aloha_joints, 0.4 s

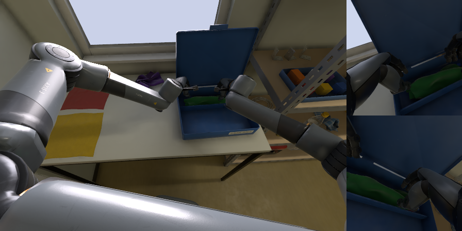R joints 45 44 -64 86 26 -46 65, 682 -138 896, 9 8 -99, 99 7 9, 34, tips 17 22 124, 26 72 124, 6 72 124, -15 72 121. L joints 77 42 -112 90 9 -41 144, 659 30 908, 22 -36 -91, -96 -23 -14, 24, tips 17 -27 124, 25 -67 125, 6 -67 124, -14 -67 121. Torso joints 737. Base. Head 10 56. Camera 120 13 1479, 55 10 -83, 17 -99 0
[1.336, 0.741, -1.947, 1.570, 0.161, -0.712, 2.506, 0.25, 0.017, -0.027, 0.124, 0.025, -0.067, 0.125, 0.006, -0.067, 0.124, -0.014, -0.067, 0.121, 0.777, 0.772, -1.115, 1.499, 0.445, -0.807, 1.128, 0.35, 0.017, 0.022, 0.124, 0.026, 0.072, 0.124, 0.006, 0.072, 0.124, -0.015, 0.072, 0.121, 0.737, 0.000, 0.000, 0.000, 0.173, 0.978]

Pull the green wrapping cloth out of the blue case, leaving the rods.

[1.460, 0.779, -2.017, 1.712, 0.321, -0.822, 2.413, 0.25, 0.017, -0.027, 0.124, 0.025, -0.067, 0.125, 0.006, -0.067, 0.125, -0.014, -0.067, 0.121, 0.761, 0.718, -1.131, 1.424, 0.394, -0.770, 1.147, 0.36, 0.017, 0.022, 0.124, 0.025, 0.072, 0.124, 0.006, 0.072, 0.124, -0.014, 0.072, 0.120, 0.735, 0.000, 0.000, 0.000, 0.172, 0.978]
